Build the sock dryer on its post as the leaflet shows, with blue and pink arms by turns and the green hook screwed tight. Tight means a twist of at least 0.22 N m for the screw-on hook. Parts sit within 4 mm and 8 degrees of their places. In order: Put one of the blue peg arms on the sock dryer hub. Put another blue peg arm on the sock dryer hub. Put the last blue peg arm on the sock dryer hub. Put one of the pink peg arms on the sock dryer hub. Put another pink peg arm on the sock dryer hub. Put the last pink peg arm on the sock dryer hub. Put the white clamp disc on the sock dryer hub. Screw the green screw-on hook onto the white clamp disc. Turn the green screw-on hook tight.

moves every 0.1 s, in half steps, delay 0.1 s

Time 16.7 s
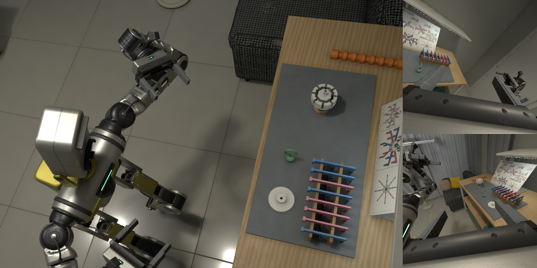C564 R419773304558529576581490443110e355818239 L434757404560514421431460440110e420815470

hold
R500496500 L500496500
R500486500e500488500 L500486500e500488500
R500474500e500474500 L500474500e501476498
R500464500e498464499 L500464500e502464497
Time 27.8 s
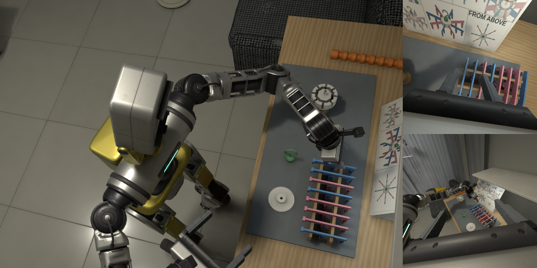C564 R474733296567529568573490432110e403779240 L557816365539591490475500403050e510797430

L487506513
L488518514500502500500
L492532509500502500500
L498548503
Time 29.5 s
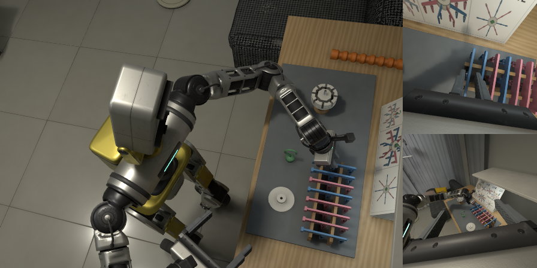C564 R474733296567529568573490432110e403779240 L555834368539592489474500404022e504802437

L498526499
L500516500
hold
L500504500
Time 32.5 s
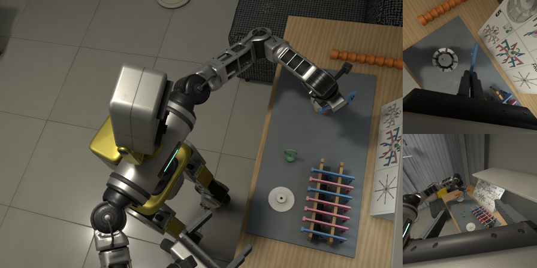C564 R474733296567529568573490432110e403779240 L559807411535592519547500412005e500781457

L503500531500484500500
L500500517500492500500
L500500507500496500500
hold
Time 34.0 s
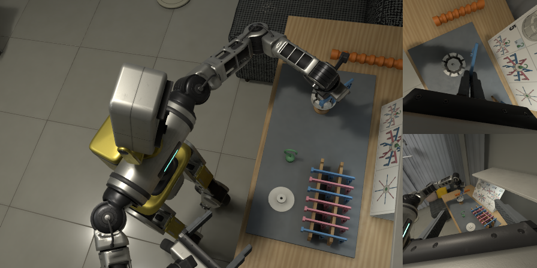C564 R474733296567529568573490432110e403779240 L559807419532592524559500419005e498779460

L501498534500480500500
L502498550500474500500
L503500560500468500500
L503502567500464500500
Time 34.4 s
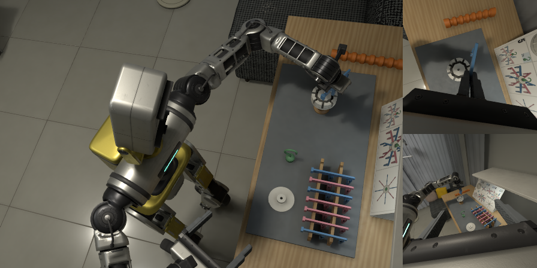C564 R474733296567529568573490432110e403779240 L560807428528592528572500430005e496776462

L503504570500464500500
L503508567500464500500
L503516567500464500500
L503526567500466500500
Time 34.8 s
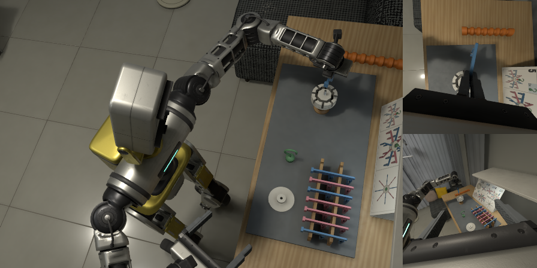C564 R474733296567529568573490432110e403779240 L560809443519592535588500453005e493773465

L501550559500468500500
L501570549501472498500
L500574529
L500566510500496500500
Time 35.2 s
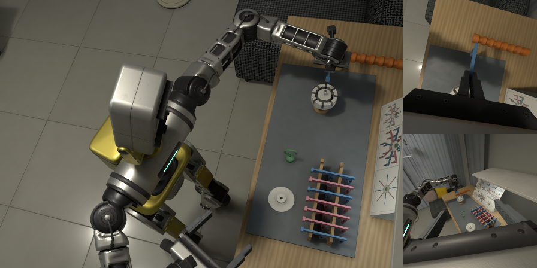C564 R474733296567529568573490432110e403779240 L560823456511592538596500474005e490771468

L500548500
L501530498
L500514500
L498506499
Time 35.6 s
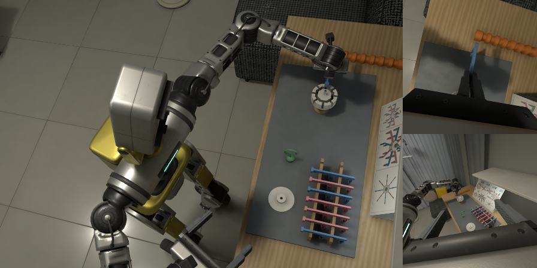C564 R474733296567529568573490432110e403779240 L560831456510592538597500474005e491773467

hold
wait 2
L500502500
L501504498
L501506498
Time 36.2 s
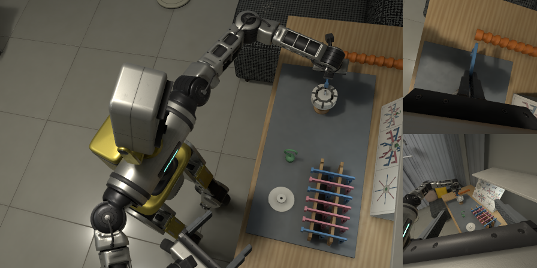C564 R474733296567529568573490432110e403779240 L560831456510592538597500474005e491773467

L500506500
L500506500
L500506500
L500506500
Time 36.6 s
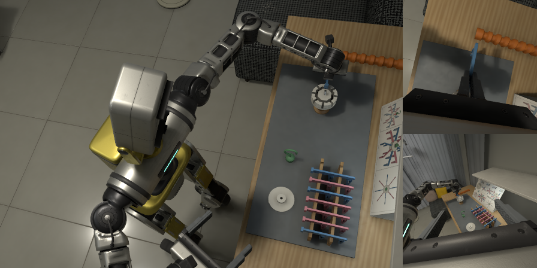C564 R474733296567529568573490432110e403779240 L560832455510592538597500474005e491773467

L500508500
L500510500
L500510500
L500510500
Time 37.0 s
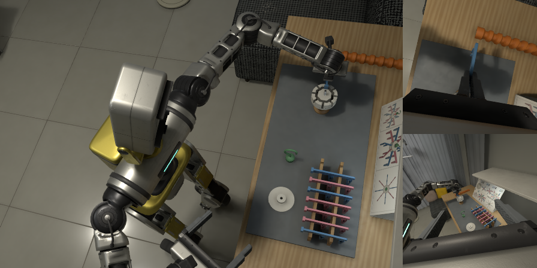C564 R474733296567529568573490432110e403779240 L560834455510592538597500474005e491774467

L500512500
L500512500
L500510500
L500510500
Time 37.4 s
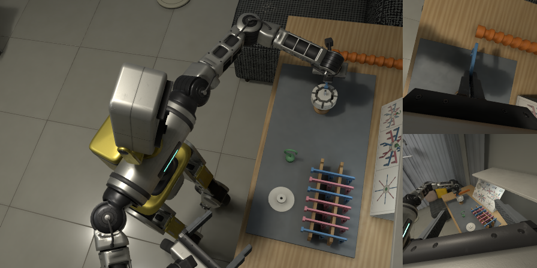C564 R474733296567529568573490432110e403779240 L560837455510592538597500474005e491775467

L500508500
L500506500
hold
hold
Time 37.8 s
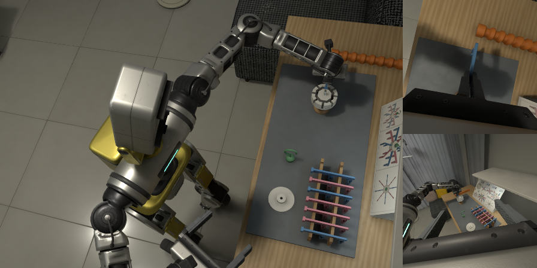C564 R474733296567529568573490432110e403779240 L560839455510592538597500474005e491775466

hold
L500500500500500500517
hold
hold
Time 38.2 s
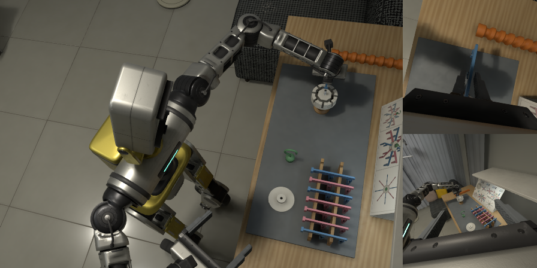C564 R474733296567529568573490432110e403779240 L560839455510592538597500474022e491776466

hold
hold
hold
L500486500
L498470499
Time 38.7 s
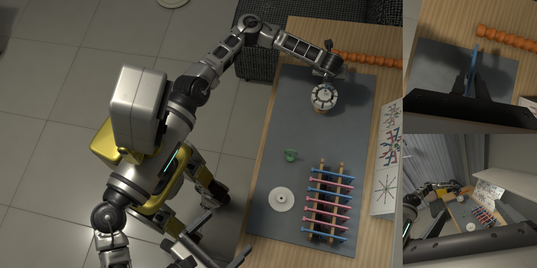C564 R474733296567529568573490432110e403779240 L560839455510592538597500474022e491776466

L498446492500504500500
L499428477500512500500
L497436444500526500500
L493458411499542502500
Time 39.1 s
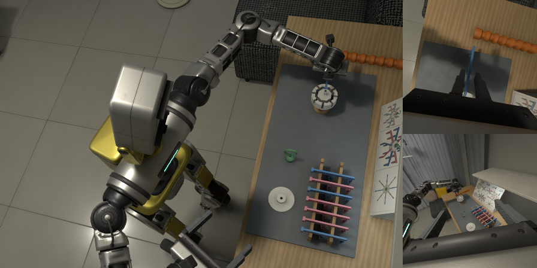C564 R474733296567529568573490432110e403779240 L560828453512592538595500470022e491772467

L493478393499550502500
L492492391499552502500
L492500391499552502500
L493502389499552502500
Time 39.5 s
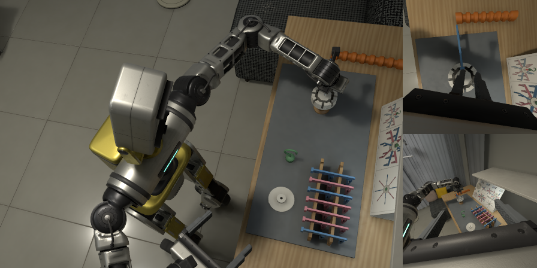C564 R474733296567529568573490432110e403779240 L559821428525592529576500435022e495779462

L491502388499552502500
L490502387499552502500
L489502388498554503500
L489504388498554503500
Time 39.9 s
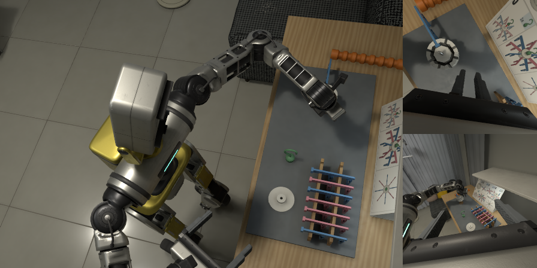C564 R474733296567529568573490432110e403779240 L557822406532593519548501412022e500786455

L487504387497552501500
L487504387497552501500
L489508388499552502500
L489514391501550503500
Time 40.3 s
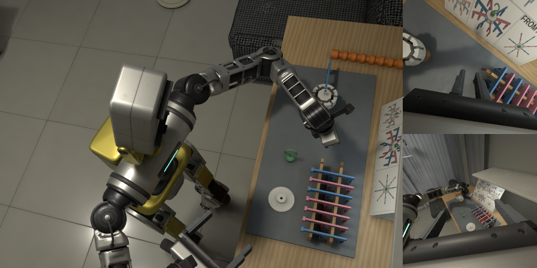C564 R474733296567529568573490432110e403779240 L555822381535593503509500400022e507792443

L490524408499542502500
L491532431500532500500
L494532462500518500500
L499526487498508499500
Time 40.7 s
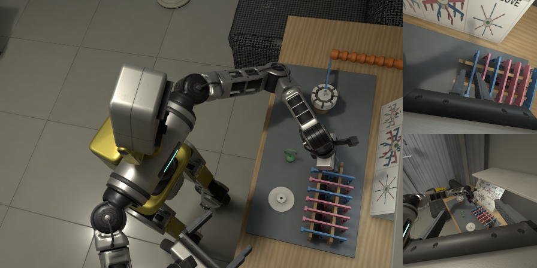C564 R474733296567529568573490432110e403779240 L553827361533594493477501403022e510796430

L500516500
L499506502
L500502500
hold
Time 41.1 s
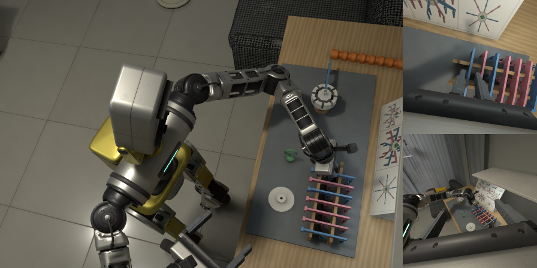C564 R474733296567529568573490432110e403779240 L552831359534594491473500404022e510797430

hold
hold
L500512500
L500524500
L500534500
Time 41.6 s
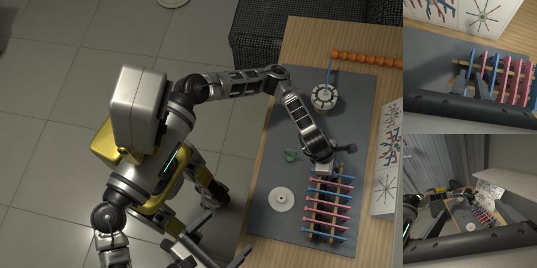C564 R474733296567529568573490432110e403779240 L552832359534594491474500404022e510798430

L500538500
L498532499
L498520499
hold
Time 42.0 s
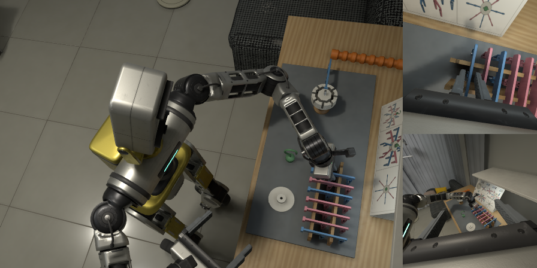C564 R474733296567529568573490432110e403779240 L552840359534594491474500404022e508800431

hold
L502500501500500500478
hold
hold
hold
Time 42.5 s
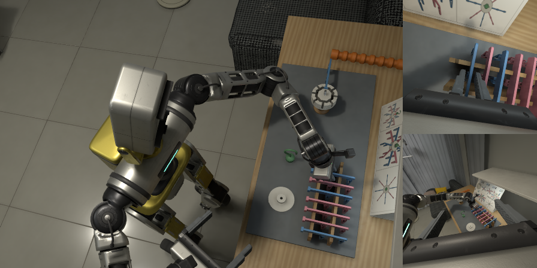C564 R474733296567529568573490432110e403779240 L552841359533594491474500404022e508801431

hold
hold
hold
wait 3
L500486500
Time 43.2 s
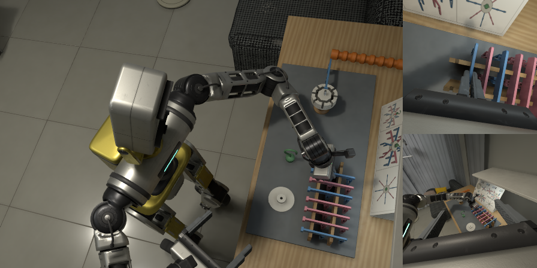C564 R474733296567529568573490432110e403779240 L552841359533594491474500404005e508801431

L500468500
L500442500
L498420499
L499402502
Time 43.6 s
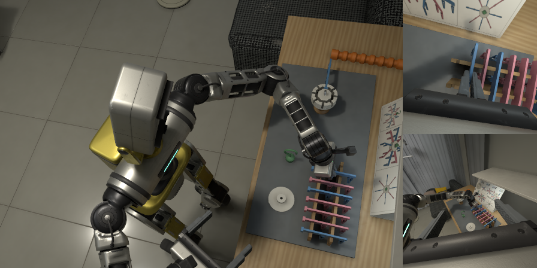C564 R474733296567529568573490432110e403779240 L552834359534594491474500404005e509798430

L500398507501506503500
L500414529501526503500
L498440552500548500500
L498464564500558500500
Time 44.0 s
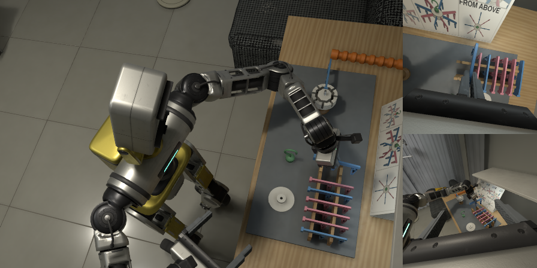C564 R474734295567529568573490432110e403779240 L552813362532594488465500406005e512790431

L495480564500560500500
L495488564500562500500
L496494567500562500500
L496498567500560500500
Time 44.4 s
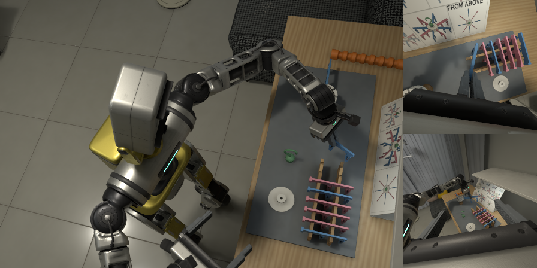C564 R474733296567529568573490432110e403779240 L551807376523594475427500431005e506784448

L496502567500560500500
L496504567500562500500
L493506568500562500500
L493512570500562500500
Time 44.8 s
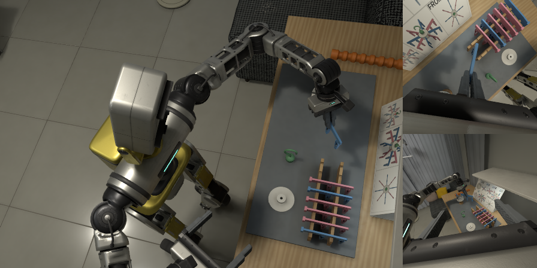C564 R474733296567529568573490432110e403779240 L550807391509594467404500471005e498777460

L494524569500560500500
L494546559500554500500
L495570547503542499500
L498580528503524499500
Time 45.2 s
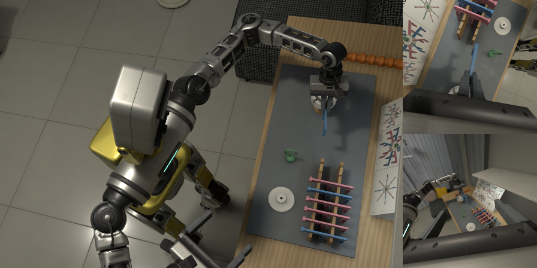C564 R474733296567529568573490432110e403779240 L548813406494594465401500515005e493773465

L499574509
L499554502
L500532500
L500516500
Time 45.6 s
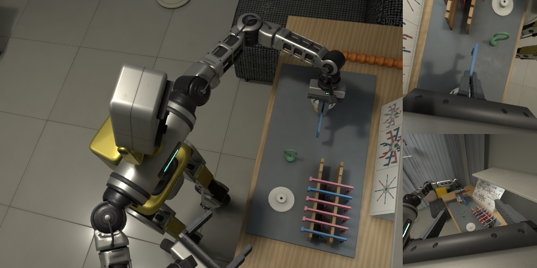C564 R474733296567529568573490432110e403779240 L548829409491594467403499526005e492774466

L500506500
hold
L500500500
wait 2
L500502500
L501504498
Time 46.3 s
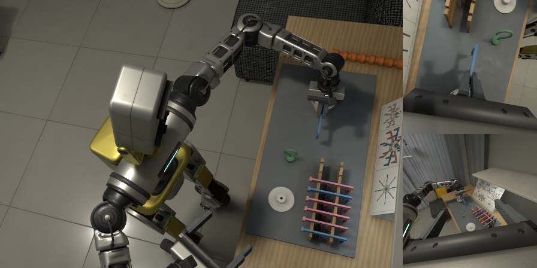C564 R474733296567529568573490432110e403779240 L548831410491594467403499526005e492775466

L501506498
L500506500
L500506500
L500506500
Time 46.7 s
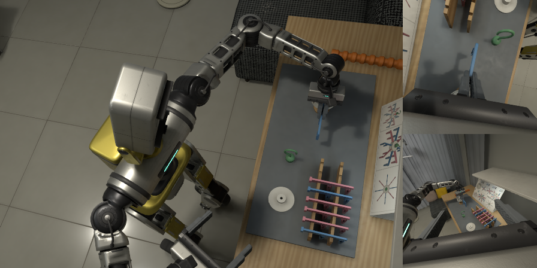C564 R474733296567529568573490432110e403779240 L548832409491594467403499526005e492775466

L500508500
L500508500
L498510499
L498512499
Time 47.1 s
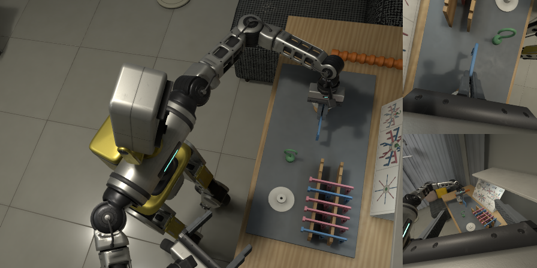C564 R474733296567529568573490432110e403779240 L548834409491594467403499526005e492776466

L500512500
L500510500
L500510500
L500510500
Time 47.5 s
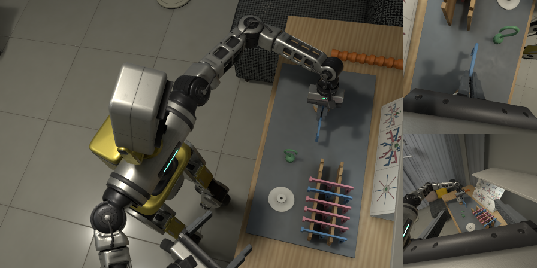C564 R474733296567529568573490432110e403779240 L548836409491594467403499526005e492776465

L500510500
L500508500
L500506500
hold
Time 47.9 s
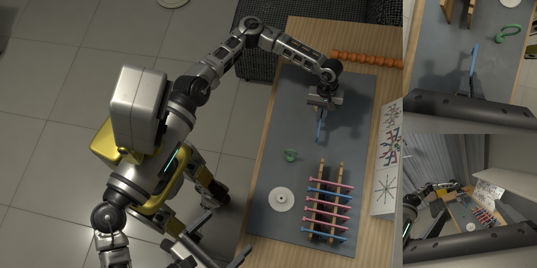C564 R474733296567529568573490432110e403779240 L548838409491594467403499526005e492777465

hold
L500500500498500499517
hold
hold
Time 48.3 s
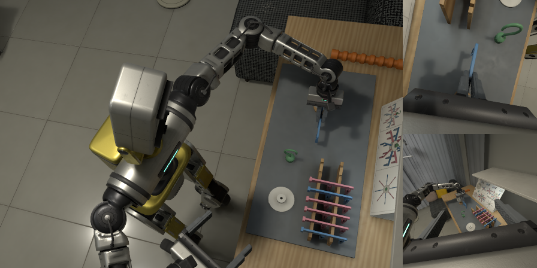C564 R474733296567529568573490432110e403779240 L548839409491594467403500526021e492777465

hold
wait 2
L500488500
L500472500
L500446493500496500500
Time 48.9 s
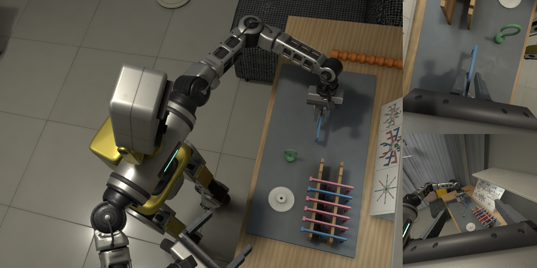C564 R474733296567529568573490432110e403779240 L548837409491594466403500526022e492777466

L500430478499486502500
L500438450499468502500
L500458422499450502500
L500476411497442501500
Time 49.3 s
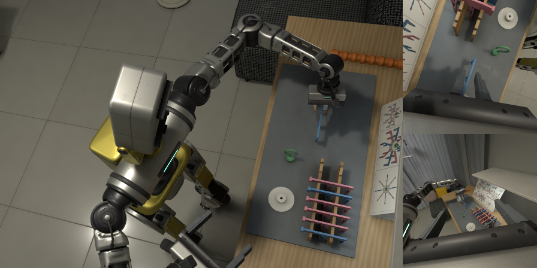C564 R474733296567529568573490432110e403779240 L548823399498594465400499503022e494776464

L500490411497440498500
L500498411497440498500
L499500412497440501500
L499502412497440501500
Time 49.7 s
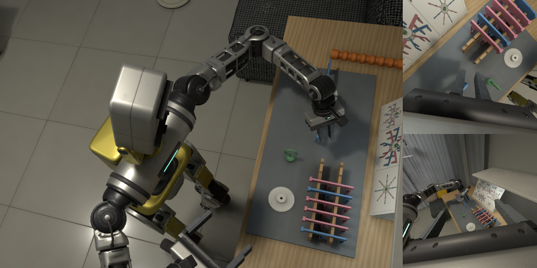C564 R474733296567529568573490432110e403779240 L548822381514593466407500464022e498782459

L499502412497440498500
L498504414497440498500
L500506415497438498500
L500510415498438499500
